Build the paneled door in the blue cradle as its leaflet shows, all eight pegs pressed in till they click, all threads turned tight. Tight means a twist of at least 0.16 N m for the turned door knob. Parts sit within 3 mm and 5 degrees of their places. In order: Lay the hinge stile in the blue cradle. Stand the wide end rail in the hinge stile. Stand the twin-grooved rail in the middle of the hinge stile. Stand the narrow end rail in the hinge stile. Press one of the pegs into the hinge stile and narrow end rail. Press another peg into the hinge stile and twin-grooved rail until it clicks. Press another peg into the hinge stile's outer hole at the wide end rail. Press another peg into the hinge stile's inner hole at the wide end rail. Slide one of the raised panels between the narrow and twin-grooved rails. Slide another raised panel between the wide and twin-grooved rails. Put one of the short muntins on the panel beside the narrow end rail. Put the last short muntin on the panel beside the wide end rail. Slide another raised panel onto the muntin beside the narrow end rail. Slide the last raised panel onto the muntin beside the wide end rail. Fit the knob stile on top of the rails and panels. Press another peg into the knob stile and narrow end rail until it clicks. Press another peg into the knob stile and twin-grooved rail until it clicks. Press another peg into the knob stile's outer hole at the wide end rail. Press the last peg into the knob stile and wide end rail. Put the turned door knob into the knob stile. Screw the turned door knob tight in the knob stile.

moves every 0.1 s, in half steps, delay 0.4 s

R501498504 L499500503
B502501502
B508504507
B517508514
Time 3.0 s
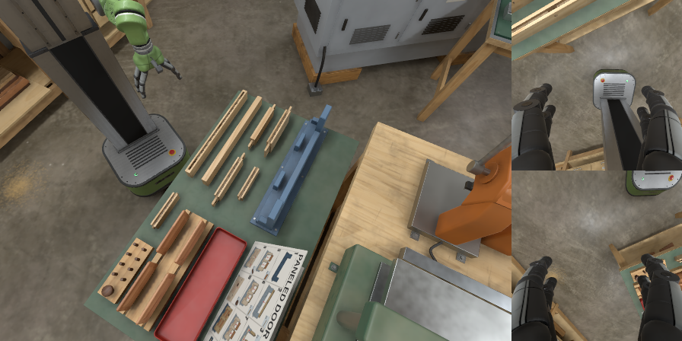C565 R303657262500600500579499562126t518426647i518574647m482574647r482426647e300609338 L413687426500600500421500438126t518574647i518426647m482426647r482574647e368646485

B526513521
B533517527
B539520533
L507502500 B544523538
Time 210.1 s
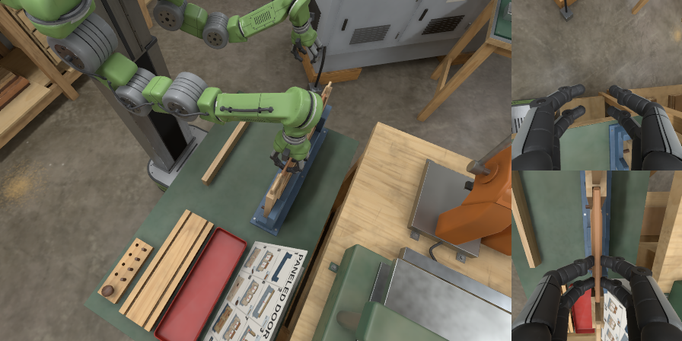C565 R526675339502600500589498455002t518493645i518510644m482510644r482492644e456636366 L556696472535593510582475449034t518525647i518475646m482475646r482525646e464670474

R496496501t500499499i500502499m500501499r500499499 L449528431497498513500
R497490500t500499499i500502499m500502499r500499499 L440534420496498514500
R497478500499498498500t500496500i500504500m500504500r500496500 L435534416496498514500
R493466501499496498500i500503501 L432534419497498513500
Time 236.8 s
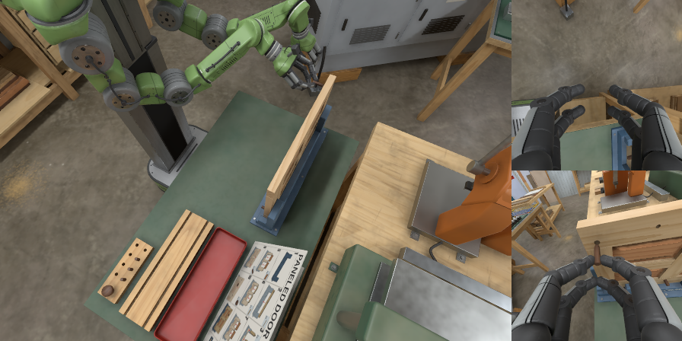C565 R549675416580550467454517413005t518491646i518512646m482506645r482495645e434673407 L556702472534593510583475449035t519525646i518474647m482474647r482525647e463672474

R508498494
R508500494
R508500494
R506498495
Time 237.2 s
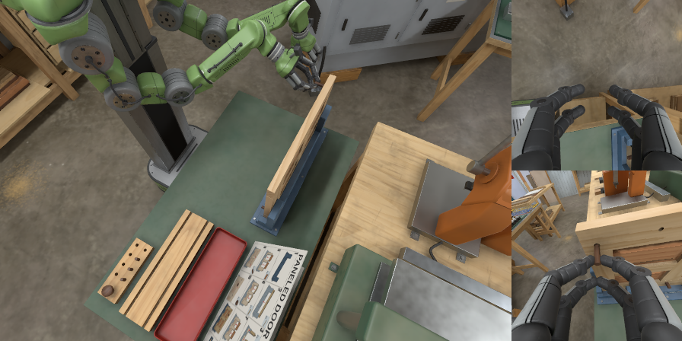C565 R551675415580550467454517413005t518491646i518512646m482506645r482495645e435673407 L556702472534593510583475449035t519525646i518474647m482474647r482525647e463672474

R503498495
hold
hold
hold
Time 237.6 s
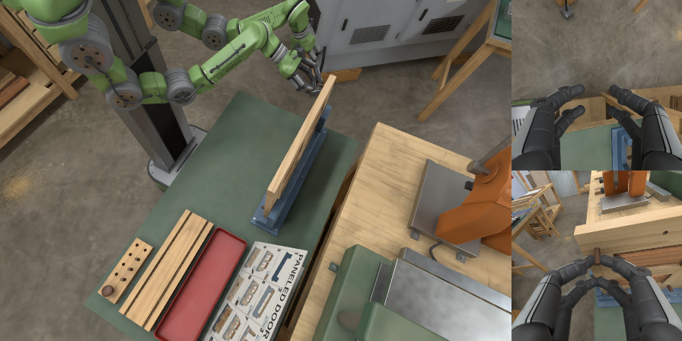C565 R553675413580550467453517413005t518491646i518512646m482506645r482495645e437672407 L556702472534593510583475449035t519525646i518474647m482474647r482525647e463672474

Rt500507497i500489495m500491496r500509496
R499498498t500501499i500498499m500498499r500502499
Rt500499500i500501500m500501500r500499500
R499498498t500499500i500501500m500501500r500499500
R497498500t500498500i500502500m500502500r500498500
R493498501t500498500i500502500m500502500r500498500
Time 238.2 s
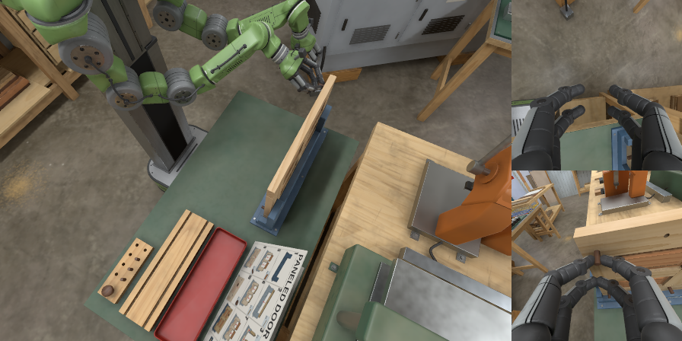C565 R554675413580550467454517413005t518491646i518512646m482506645r482495645e437672407 L556702472534593510583475449035t519525646i518474647m482474647r482525647e463672474

R488498504t500496500i500504500m500506500r500494500
R487498506i500502500m500506501r500494501
R487498506i500500499m500505501r500494501
R488498504t500499500i500499500
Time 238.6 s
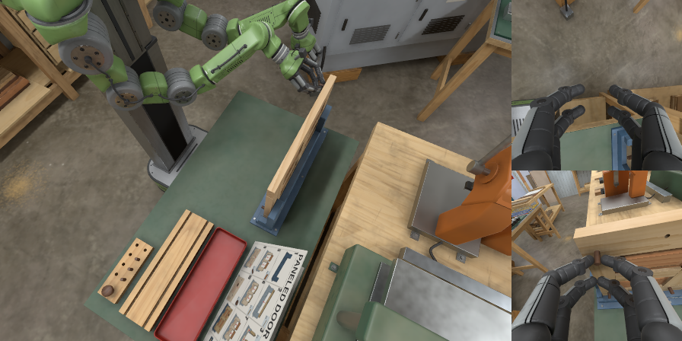C565 R554675413580550467454517413009t518489647i518514647m482508646r482492646e438672407 L556702472534593510583475449035t519525646i518474647m482474647r482525647e463672474

R490498503t500504500i500497500m500497500r500503500
R488498502t500505500i500496500m500495500r500505500
R487498500t500505500i500495500m500495500r500505500
Rt500505500i500495500m500495500r500505500
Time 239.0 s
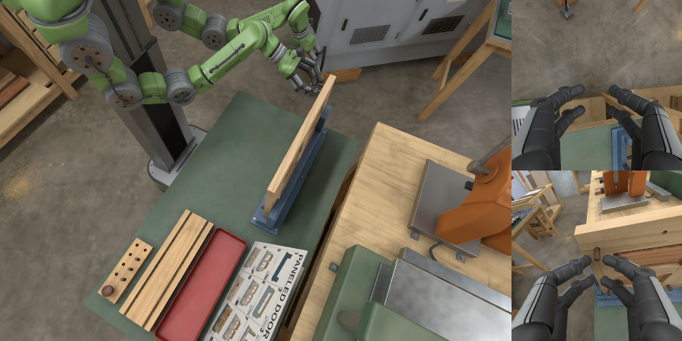C565 R552675414580550467454517413015t518485647i518516647m482513646r482487646e436673407 L556702472534593510583475449035t519525646i518474647m482474647r482525647e463672474

Rt500505500i500495500m500495500r500505500
R502498496t500505500i500495500m500495500r500505500
R506498495i500495500r500504500
R508498494t500502499i500497499m500496498r500504498
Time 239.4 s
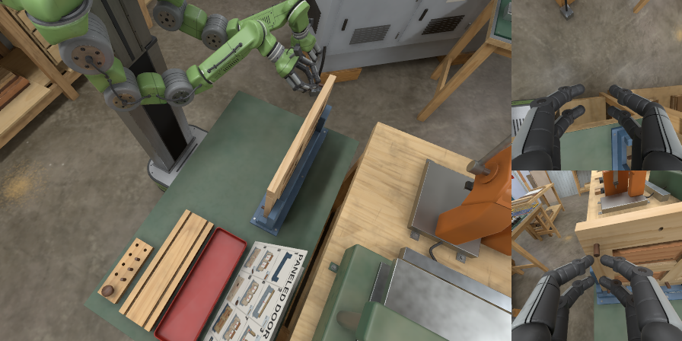C565 R550675415580550467454517413007t518490647i518512646m482510647r482489647e435673407 L556702472534593510583475449035t519525646i518474647m482474647r482525647e463672474

R508498494t500505498i500494497m500493497r500507497
R507498492t500506497i500491496m500490496r500510496
R510500490t500506498i500490496m500489496r500510496
R512500490
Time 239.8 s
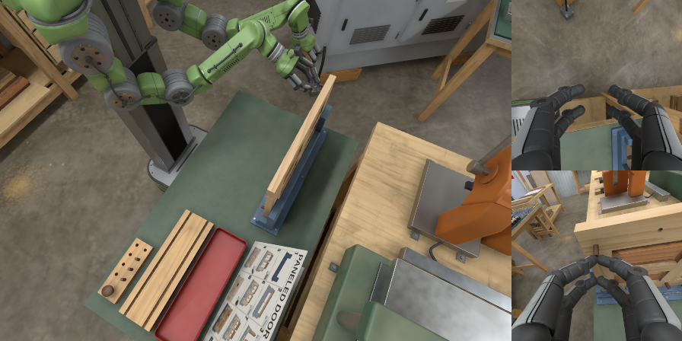C565 R551675414580550467454517413000t518494647i518508647m482507647r482493647e435673407 L556702472534593510583475449035t519525646i518474647m482474647r482525647e463672474

R516500487t501506498
R517502486
R502502496
hold
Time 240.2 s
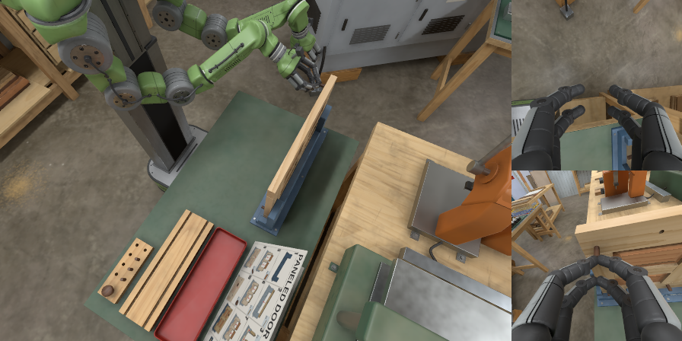C565 R552674414580550467454517413000t518496646i518508647m482506647r482494647e436672407 L555701472534593510583475449035t519525646i518474647m482474647r482525647e463672474

Rm500490495r500511495
Rt500506497i500488495m500489494r500512494
Rt500507497i500487495m500487494r500513494
Rt501508496i500486494m500486493r500514493
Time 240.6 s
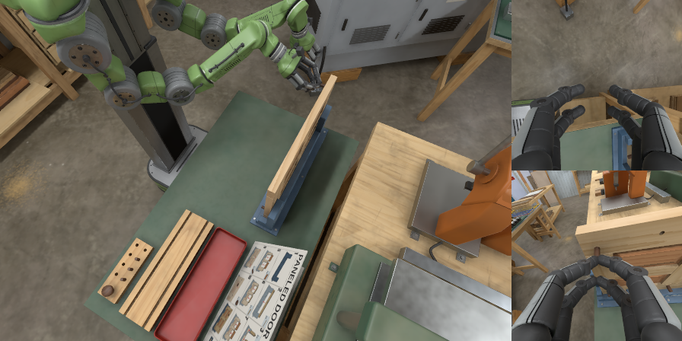C565 R552674414580549467454517413000t518496646i518508647m482505647r482494647e437672407 L555701473535593510583475449035t519525646i518474647m482474647r482525647e463672474

Rt501509496i500485493m500485493r500516493
R498500494t501510495i500483492m500484492r500517492
R492496496t500511495i500482492m500482491r500518491
R479494496503500500500
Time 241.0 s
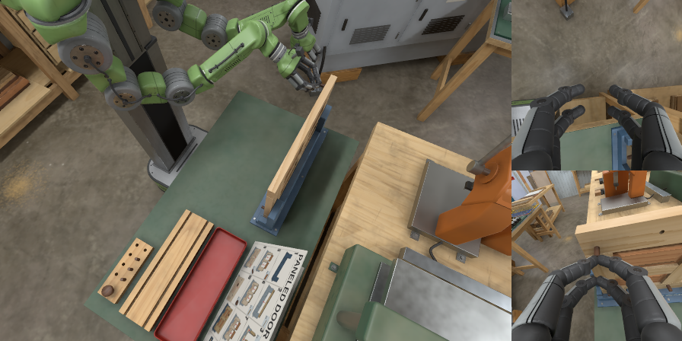C565 R552674414580550467454517413000t518496646i518508647m482505647r482494647e437672407 L556701472534593510583475449035t519525646i518474647m482474647r482525647e463672474

R467494494506502501500i500483492
R452496479511506501500t500508495i500487493m500486492r500514492
R445500460517508505500t501499498i500498497m500498497r500502497
R440508432523512507500t501494498i500511501m500509499r500491499
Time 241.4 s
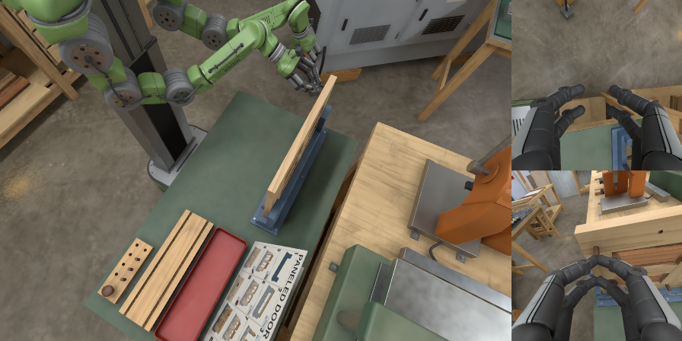C565 R552674414580550467454517413000t518496646i518507646m482505647r482495647e436673407 L556702472534593510583475449035t519525646i518474647m482474647r482525647e463672474

R443516417529516507500t500491499i500514502m500511500r500489500
R446522410532518510500i500511502
R447524409532518510500
R444526409532520510500
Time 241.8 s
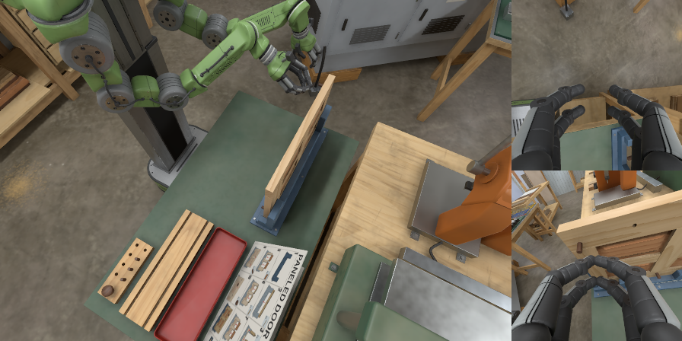C565 R542674408578555469450525417000t518492647i518504644m482506646r482493646e430675403 L556702472534593510583475449035t519525646i518474647m482474647r482525647e463672474

R441526408532520510500
R441524408530522512500
R441526408530522512500
R440528410529524510500
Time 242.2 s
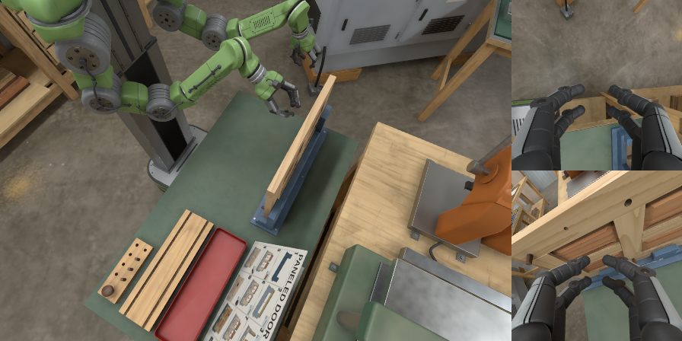C565 R530679389571566474439539431017t518483646i518516646m482516646r482484646e422678395 L556702472534593510583475449035t519525646i518474647m482474647r482525647e463672474

R440528413527524511500
R437528415527524511500
R435528416527524511500
R433530418527524511500
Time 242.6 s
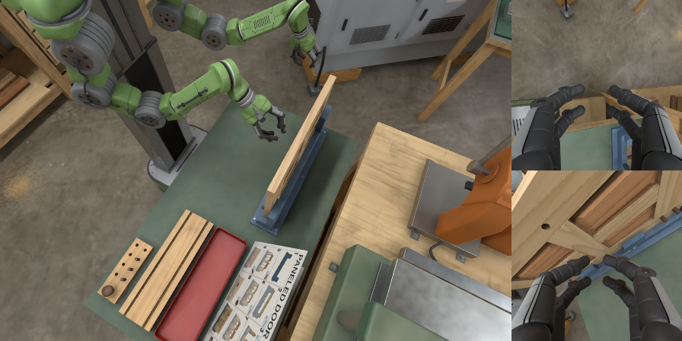C565 R520685372563575480428546449018t518483646i518517646m482517646r482483646e416679389 L556701472534593510583475449035t519525646i518474647m482474647r482525647e463672474

R432530419524526511500
R432530422524526511500
R430530423524526511500
R426530424523526510500
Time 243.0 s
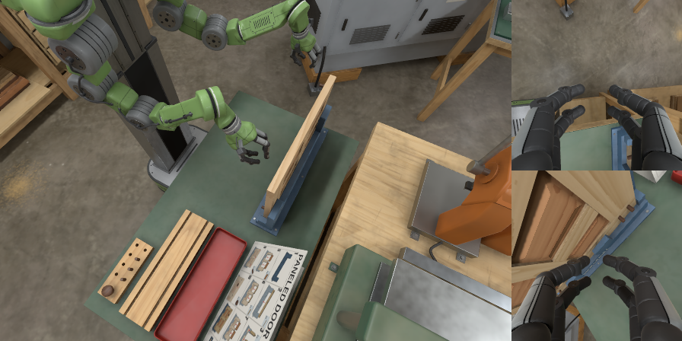C565 R506691354554583487417549473018t518483646i518517646m482517646r482483646e411680384 L556702472534593510583475449035t519525646i518474647m482474647r482525647e463672474

R423528426523526510500
R421528430523528510500
R420528433522526508500
R419528434522526508500
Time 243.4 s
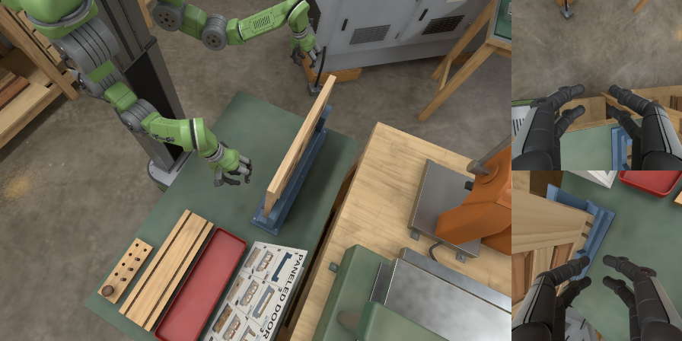C565 R489699335545589495411545501018t518483646i518517646m482517646r482483646e408680380 L556701472534593510583475449035t519525646i518474647m482474647r482525647e463672474

R414526435522526508500
R414526438521524506500
R413526439519524505500
R411526441519524505500
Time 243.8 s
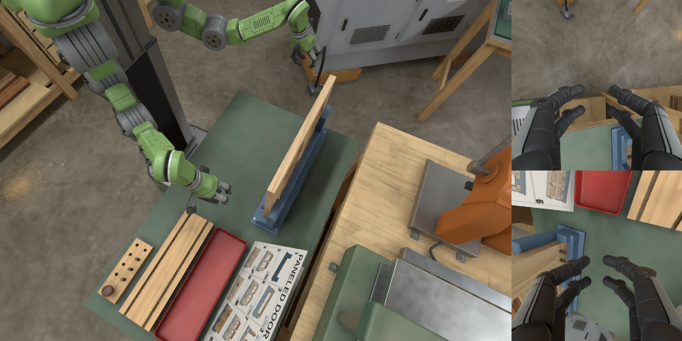C565 R472705320540592503411538526018t518483646i518517646m482517646r482483646e406679376 L556701472534593510583475449035t519525646i518474647m482474647r482525647e463672474

R409526442519524505500
R408524443519524505500
R409524445518522503500
R409524445518520503500
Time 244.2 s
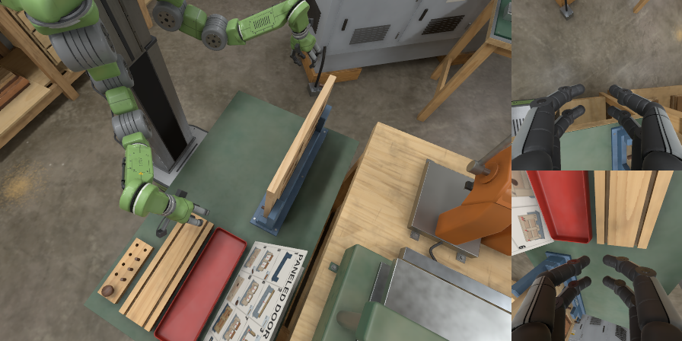C565 R456710309538592510416530545018t518483646i518517646m482517646r482483646e404677370 L556701472534593510583475449035t519525646i518474647m482474647r482525647e463672474

R408522446518520503500
R408522446518520503500
R409522448518520503500
R415520453515518503500
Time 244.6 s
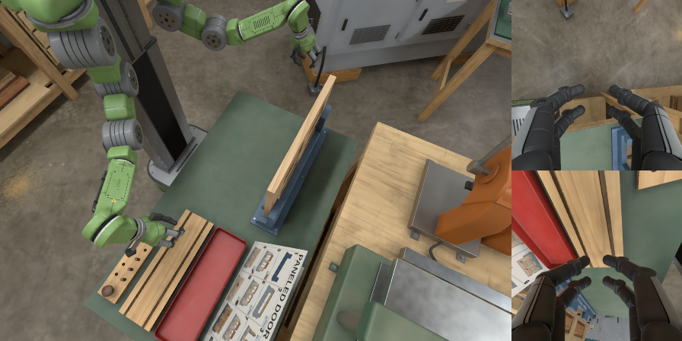C565 R437716296538591518425520563018t518483646i518517646m482517646r482483646e400674360 L556701472534593510583475449035t519525646i518474647m482474647r482525647e463672474

R427516461511514504500
R446512472508510504500
R464508480505508503500
R481504489
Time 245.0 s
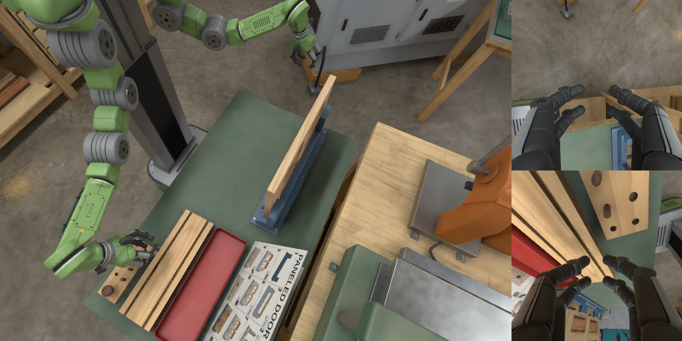C565 R415722283541587526436507577018t518483646i518517646m482517646r482483646e394669346 L556701472534593510583475449035t519525646i518474647m482474647r482525647e463672474

R493500498500502503500
hold
hold
hold
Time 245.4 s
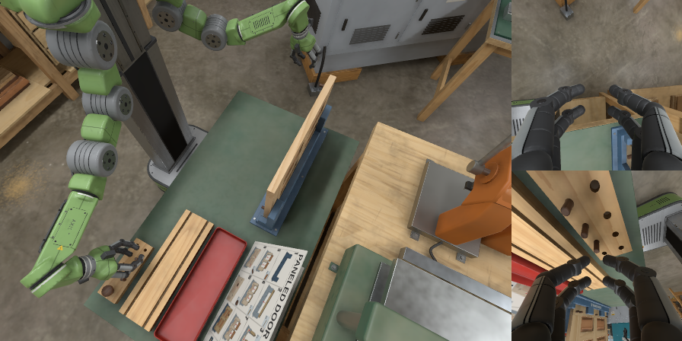C565 R405724277541586529442501581018t518483646i518517646m482517646r482483646e389665336 L555701472534593510583475449035t519525646i518474647m482474647r482525647e463672474

hold
R500498503
R502498506
hold
hold
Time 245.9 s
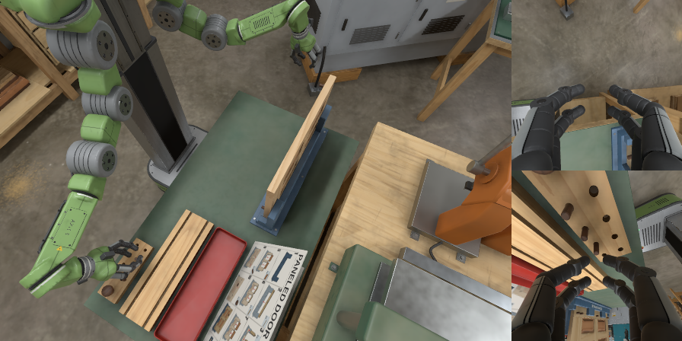C565 R404724277541587529442500581018t518483646i518517646m482517646r482483646e388665335 L556701472534593511583475449035t519525646i518474647m482474647r482525647e463672474

hold
R500506503
R503514503
R505520503499500498500
R507524505
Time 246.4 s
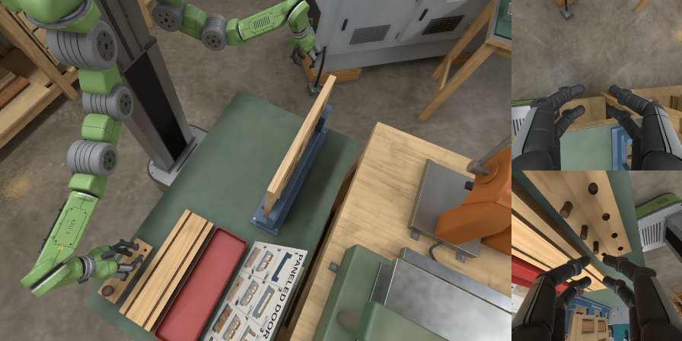C565 R405724278541587529442500581018t518483646i518517646m482517646r482483646e389665336 L556701472534593511583475449035t519525646i518474647m482474647r482525647e463672474

R504520505
R501512504
R500504503
hold
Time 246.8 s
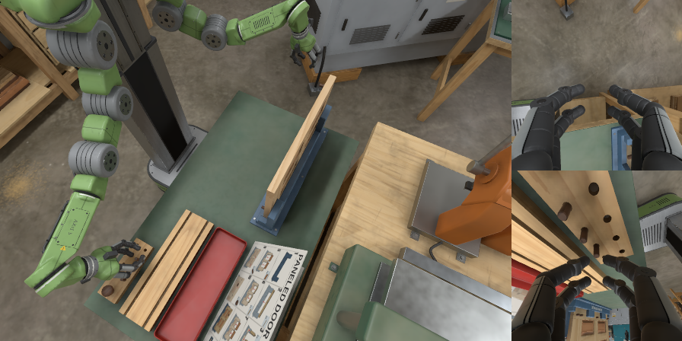C565 R405727278541587529442500581018t518483646i518517646m482517646r482483646e389667336 L556701472534593511583475449035t519525646i518474647m482474647r482525647e463672474

hold
Rt500502500i500498500m500498500r500502500
Rt500504500i500495500m500496500r500504500
Rm500496500r500504500
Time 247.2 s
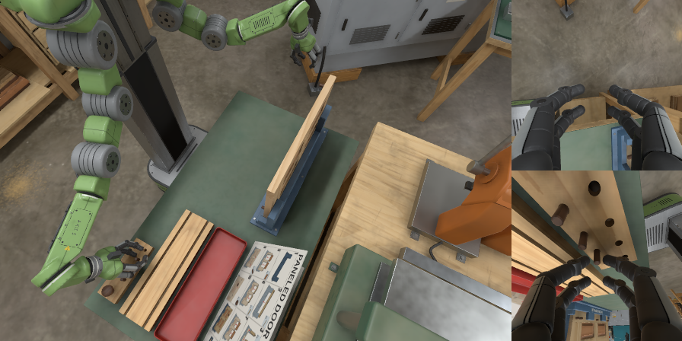C565 R406731278541586529442501581018t518483646i518517646m482517646r482483646e389669336 L556701472534593511583475449035t519525646i518474647m482474647r482525647e463672474

Rt500504500i500495500m500496500r500505500
Rt500504500i500495500m500496500r500505500
Rt500504500i500495500m500496500r500505500
Rt500499500i500500499m500495500r500505500
Ri500500499m500495500r500505500
Rm500495500r500504500
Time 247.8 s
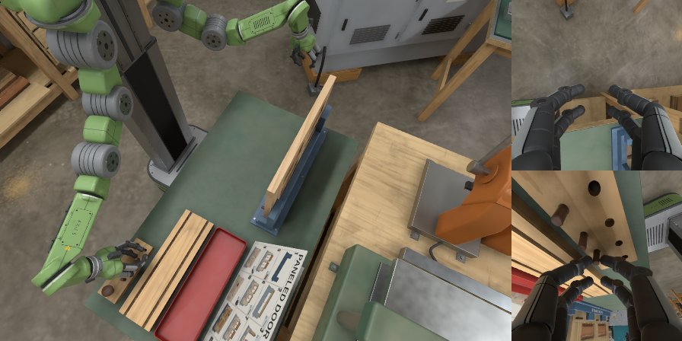C565 R406731278541587529442501581010t518487646i518513647m482513646r482487646e389669336 L556701472534593511583475449035t519525646i518474647m482474647r482525647e463672474

Rt500504499i500494498m500497498r500504498
Rt500509497i500487495m500491495r500509495
Rt500513495i500482493m500486492r500515492
Ri500483492m500486492
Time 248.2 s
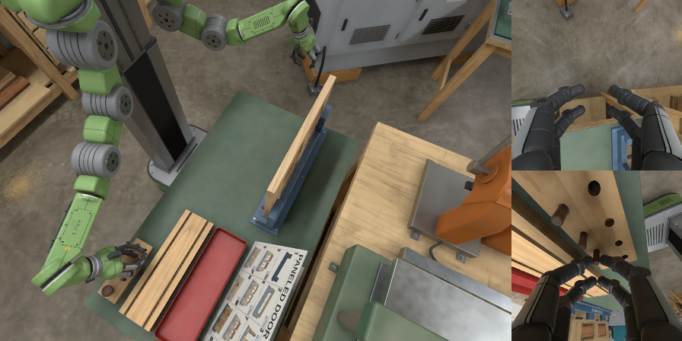C565 R406731278541587529442501581009t518487647i518512647m482508647r482493647e389669336 L556701472534593511583475449035t519525646i518474647m482474647r482525647e463672474

Rm500486493r500514493
Ri500483492
hold
hold
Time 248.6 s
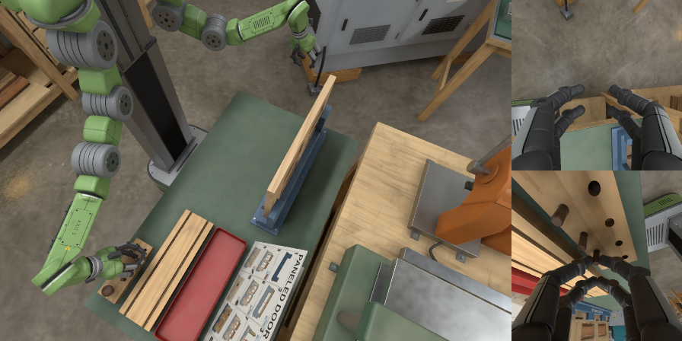C565 R406731278541587529442501581006t518489646i518510646m482506646r482495646e389669336 L556701472534593511583475449035t519525646i518474647m482474647r482525647e463672474

R500486503
R500472503
R500456503
R498446501
R498452504
